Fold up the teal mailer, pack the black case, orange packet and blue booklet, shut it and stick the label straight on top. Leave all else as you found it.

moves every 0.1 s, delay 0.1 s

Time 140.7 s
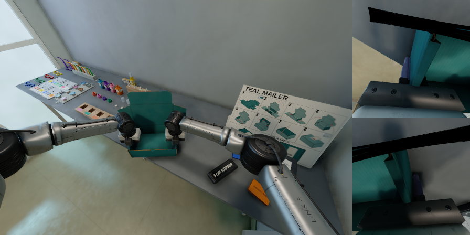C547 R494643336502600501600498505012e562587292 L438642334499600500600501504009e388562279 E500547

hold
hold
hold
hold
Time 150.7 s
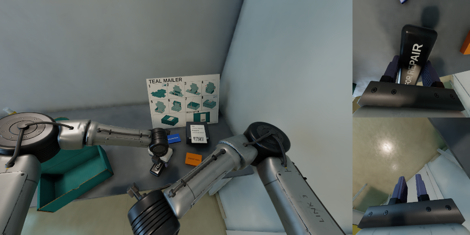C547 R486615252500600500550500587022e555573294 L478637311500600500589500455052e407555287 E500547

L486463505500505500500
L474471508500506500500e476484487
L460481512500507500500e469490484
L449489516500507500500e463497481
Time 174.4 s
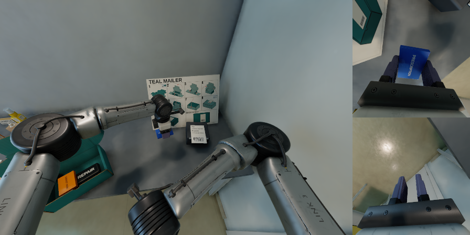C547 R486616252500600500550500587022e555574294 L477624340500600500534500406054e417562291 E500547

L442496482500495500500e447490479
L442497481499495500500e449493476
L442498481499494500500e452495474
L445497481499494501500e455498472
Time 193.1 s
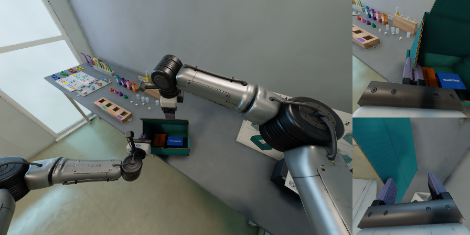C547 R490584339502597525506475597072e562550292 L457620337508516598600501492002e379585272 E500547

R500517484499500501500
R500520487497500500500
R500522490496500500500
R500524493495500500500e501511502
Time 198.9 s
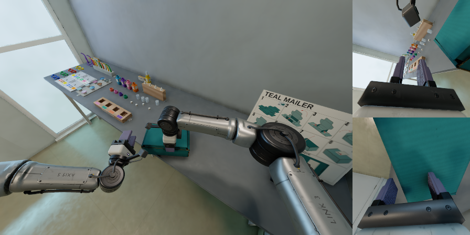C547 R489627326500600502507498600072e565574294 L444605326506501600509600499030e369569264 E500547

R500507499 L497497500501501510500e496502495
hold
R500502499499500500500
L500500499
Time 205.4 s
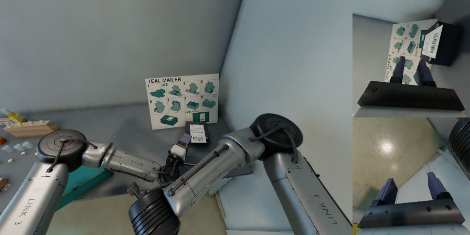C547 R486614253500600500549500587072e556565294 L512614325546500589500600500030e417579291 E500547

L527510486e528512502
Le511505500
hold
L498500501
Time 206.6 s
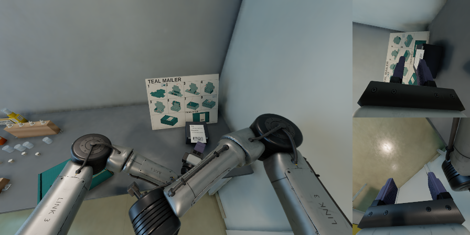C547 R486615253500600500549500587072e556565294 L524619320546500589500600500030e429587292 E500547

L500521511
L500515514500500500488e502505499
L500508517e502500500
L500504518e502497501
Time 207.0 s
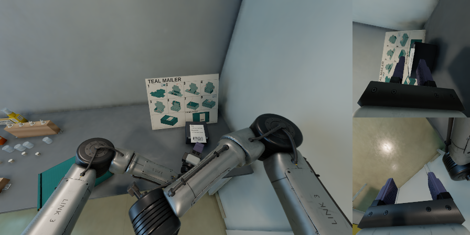C547 R486615253500600500549500587072e556565294 L524627324546500589500600500030e430591291 E500547

L500501515e501497501
L500500511
hold
L500500502
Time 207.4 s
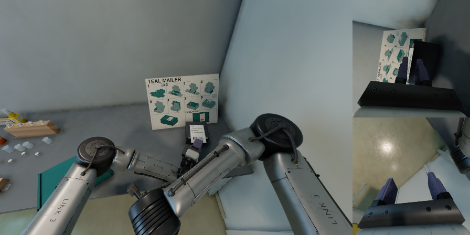C547 R486615253500600500549500587072e556565294 L524628331546500589500600500018e431590291 E500547

hold
L500500500500500500482
hold
hold
hold
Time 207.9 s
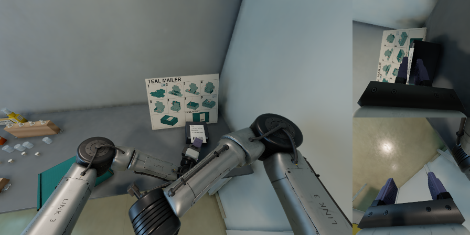C547 R486615253500600500549500587072e556565294 L524628331546500589500600500011e431590291 E500547

hold
hold
hold
hold
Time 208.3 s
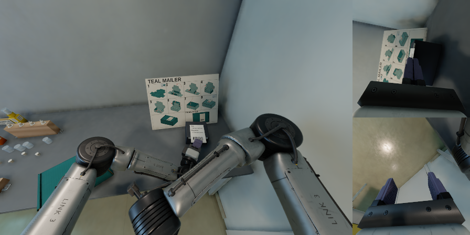C547 R486615253500600500549500587072e556565294 L524627331546499589500600501000e431590291 E500547

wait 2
L500496500
L500488500
L500477500
L499471499e494478503
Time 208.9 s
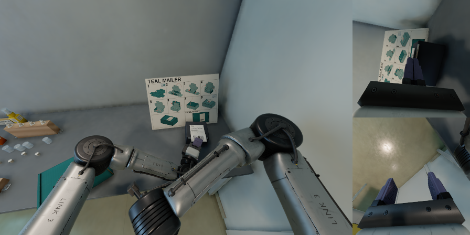C547 R486615253500600500549500587072e556565294 L524622331546500589500600500000e429587292 E500547

L493470500
L486474500499501500500
L474483500497501500500
L464490499496501500500e463483495
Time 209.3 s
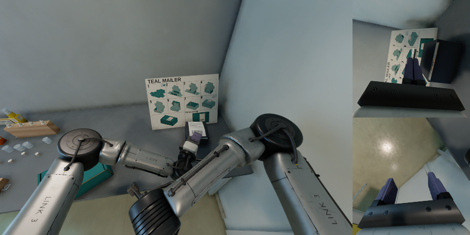C547 R486615253500600500549500587072e556565294 L520612331547501588500600499000e425580292 E500547

L456495498496501500500e457485491
L454496499496501500500e453489487
L453497499496501500500e453489484
L453500499496501500500e454489482
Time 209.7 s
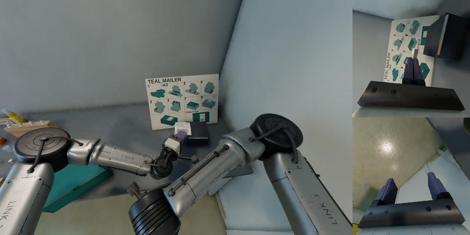C547 R486615253500600500549500587072e556565294 L498610330548508587500600492000e402573287 E500547

L454498499496501500500
L457498499496501500500
L473499499
L491500500
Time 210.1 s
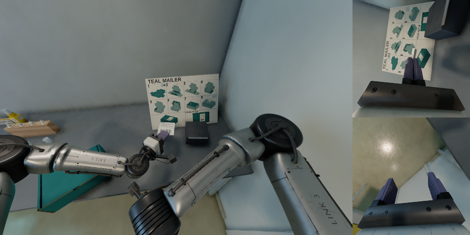C547 R486615253500600500549500587072e557565294 L482609329549512586500599487000e388570279 E500547

hold
hold
L500500500 B500500501
B500500507
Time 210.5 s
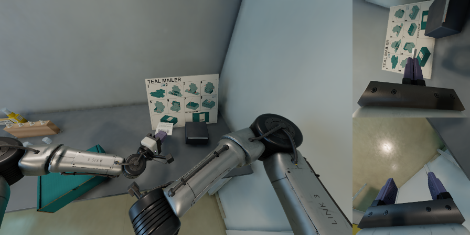C547 R486615253500600500549500587072e556565294 L481609329549512586500599487000e385570278 E500547

B500500517
B500500529
B500500541
B500500552
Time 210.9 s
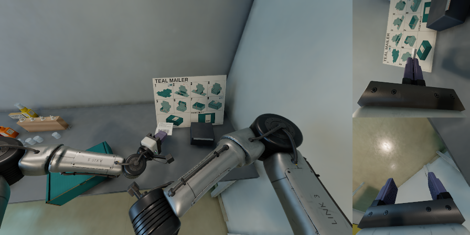C547 R486615253500600500549500587072e556565294 L481609329549512586500599487000e385570278 E500547

B500500561
B500500568
B500500573
B500500576
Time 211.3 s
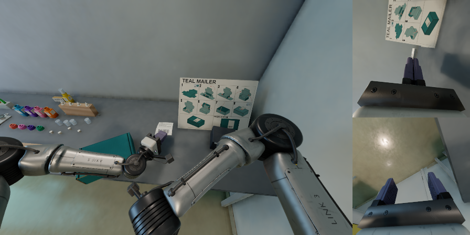C547 R486615253500600500549500587072e556565294 L481609329549512586500599487000e385570278 E500547

B500500578
B500500577
B500500573
B500500568
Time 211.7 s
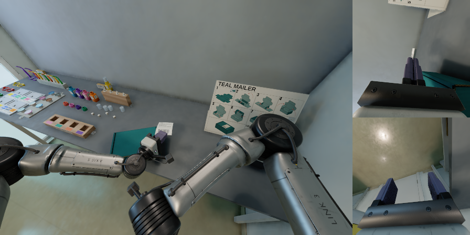C547 R486615253500600500549500587072e556565294 L481609329549512586499599487000e385570278 E500547

B500500561
B500500553
B500500543
B500500531
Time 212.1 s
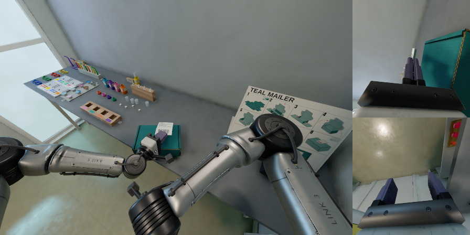C547 R486615253500600500549500587072e556565294 L481609329549512586499599487000e385570278 E500547

B500500519
hold
hold
R503500504500499500460 B500500500
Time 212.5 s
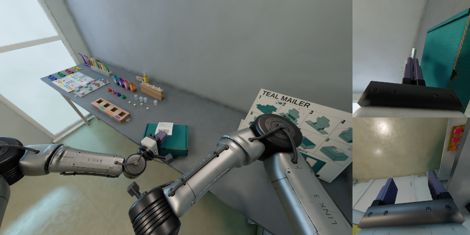C547 R486615253500600500549500587072e556565294 L481609329549512586500599487000e385570278 E500547

R513498521500497500460 L500502500
R524497540500494500460 L500503500
R532496550500493500500 L501504500499500500500
R533496551500492500461 L501504500
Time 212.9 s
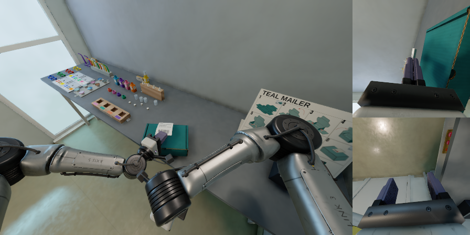C547 R495614267500600500542500591060e573565292 L481610329549512586499599486000e385570278 E500547

R531497550500492500500 L500504500
R529497550500492500500 L499504500
R527497551501492499500 L500504500
R525497552501493499500 L500504500499500500500
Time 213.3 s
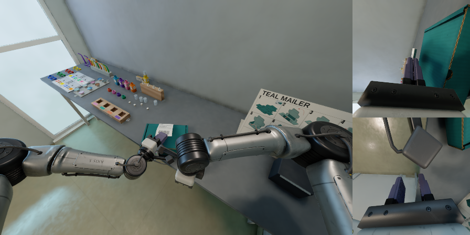C547 R507612289500600500531500595030e589566288 L481612329549513586499599486000e385572278 E500547

R518498552500493500500 L500504500
R509499552500492500500e500498500 L499504500
R500500552501492500500 L500504500
R494500553501493500500 L500503500499500500500
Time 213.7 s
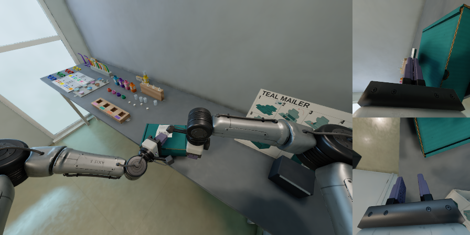C547 R512612312500600499520501598030e590566287 L482614329549513586499599485000e386573278 E500547

R488501553501493500500 L500503500
R482502553501492500500 L499504500
R479503553501492500500 L499504500
R477503550501493500500e452499511 L500504500
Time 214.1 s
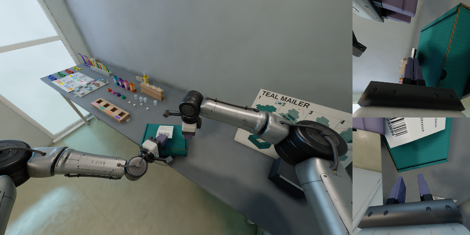C547 R507613335500600499509501600030e576568292 L481615329549514586499599484000e386574278 E500547

R472505533 L500506499499501500500
R467506514 L500509498497501500500
R465508504 L499512496491500501500e502495501
R465509502 L500514495486500501500e504487503
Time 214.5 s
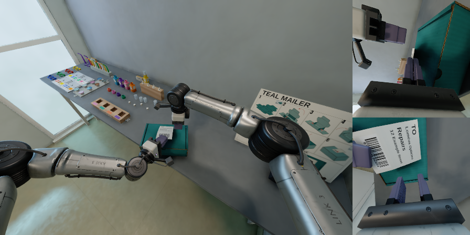C547 R494615344500600500506500600030e559568294 L481619328550520584499598478000e386574278 E500547

R466508504 L500513497484500501500e503486503
R469509504 L500512498485500501500
R480514502 L500507499490500501500
R493523500
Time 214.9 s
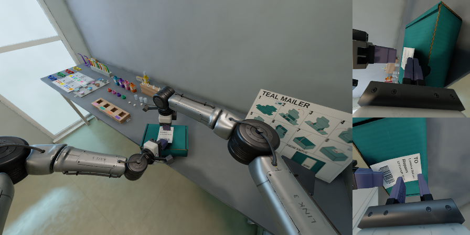C547 R482620346500600500506500600030e545572294 L481624327549537579498591459000e387570279 E500547

R500522499
R501517499
R500512500
R500509501
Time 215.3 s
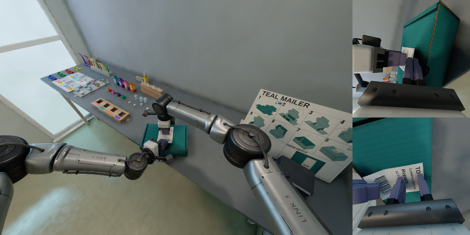C547 R482627345500600500506500600030e545576294 L481624327549537579498591458000e387569279 E500547

R500508501
hold
hold
L500499499500500500512
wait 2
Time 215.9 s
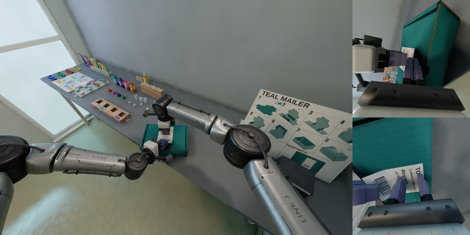C547 R482627346500600501506499600030e545576294 L481624328549537579498591458000e387569279 E500547

hold
hold
hold
hold
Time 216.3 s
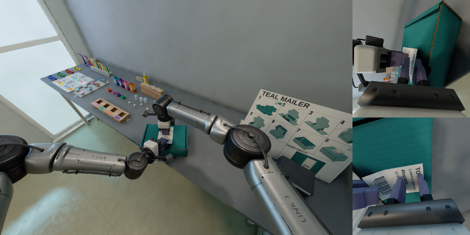C547 R482628345500600501506499600030e545576294 L481624328549537579498591459012e387569279 E500547

hold
L499501496
L493497486
L485491475
L480484470e477489483
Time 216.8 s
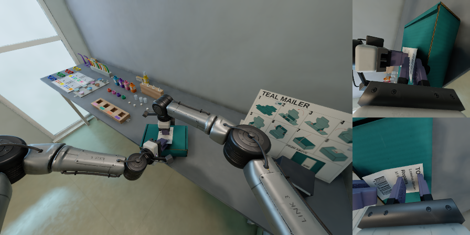C547 R482627346500600501506499600030e545576294 L480623324549537579498591458012e383568276 E500547

L479479469e477484481
L479476467
R500506499499500500520 L479475468
R500498495 L487485479
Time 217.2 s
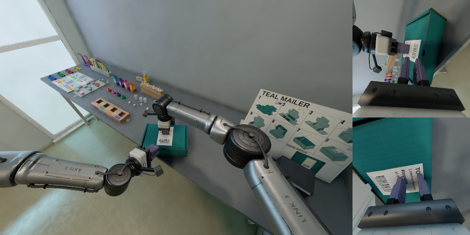C547 R482627346500600501506499600030e545576294 L471613310549537579498591458012e372562267 E500547

R500490490 L495495493
R500489482
R500495477e514494502
R499504481 L500500500
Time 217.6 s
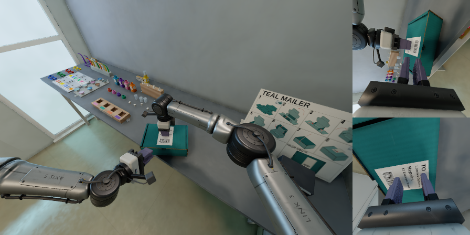C547 R482624340500600500506500600050e550574294 L468610307549537579498591458012e371561265 E500547

R498510489
R499513496
R500511499
R501508500
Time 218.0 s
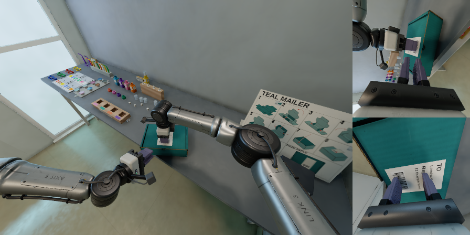C547 R481628336500600500506500600050e552576294 L468611307549537579498591458012e371562265 E500547

R501505500499500500511 L500500500500500500540
R501490500 L500500500500500500540
R504473499499500500520 L500500500500500500540
R512464496 L501500500500500500540
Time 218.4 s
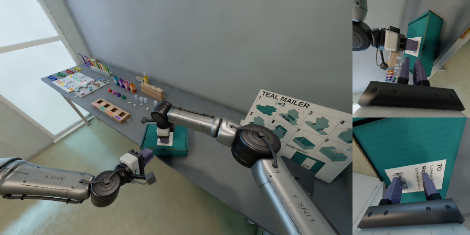C547 R481625336500600500506500600054e553573294 L468611307549537579498591458016e371562265 E500547

R523467491e528478499 L501500500500500500540
R536473485
R545478481
R548480480
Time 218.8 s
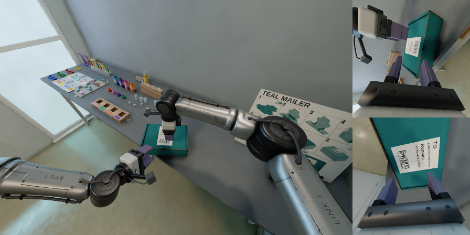C547 R493611331500600501506499600070e569565293 L469610307549537579498591458052e371561265 E500547

R545482482
R528488488
R510496496
hold
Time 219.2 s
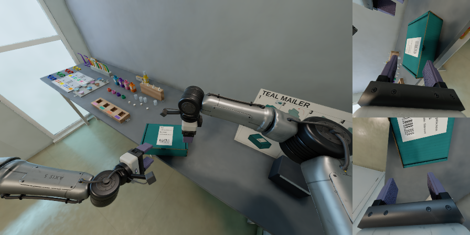C547 R508605325500600500506500600070e582563290 L469610307549537579498591458060e370561265 E500547

hold
hold
hold
R501500500
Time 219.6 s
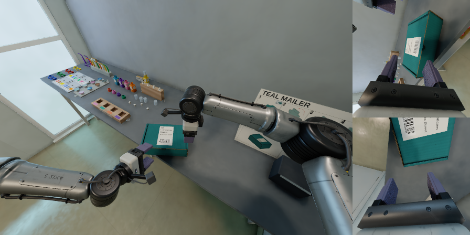C547 R508605325500600500506500600070e582563290 L469610307549537579498591458060e371561265 E500547

R501500500
hold
L500500500
hold
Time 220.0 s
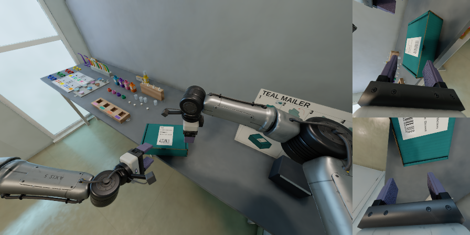C547 R509605325500600500506500600070e582563290 L469610307549537579498591458060e371561265 E500547

hold
hold
hold
hold
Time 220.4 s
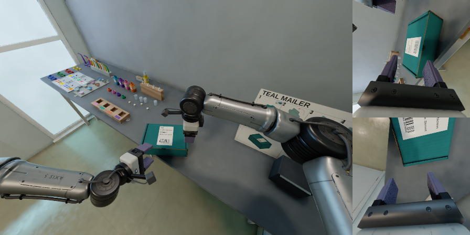C547 R509605325500600500506500600070e582563290 L469610307549537579498591458060e371561265 E500547

hold
hold
hold
hold
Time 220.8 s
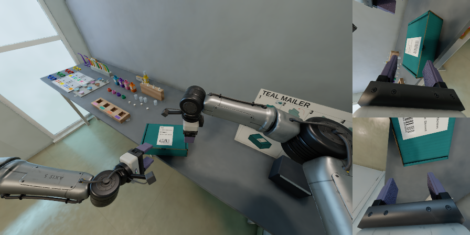C547 R509605325500600500506500600070e582563290 L469610307549537579498591458060e371561265 E500547

done
